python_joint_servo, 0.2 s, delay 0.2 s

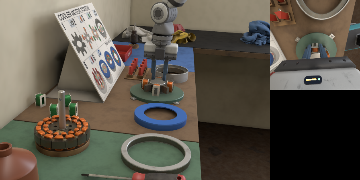R joints 35 41 102 0 36 64, 506 -310 46, 0 -1 -100, -99 15 0, 27. Torso joints 481. Camera 581 747 382, 1 -94 -34, -100 -2 5
arm.servo_j([0.605, 0.723, 1.787, -0.008, 0.628, 1.119])
arm.gripper.move(0.027)
torso.move(0.481)

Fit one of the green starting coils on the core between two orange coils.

arm.servo_j([0.589, 0.665, 1.773, -0.008, 0.699, 1.126])
arm.gripper.move(0.036)
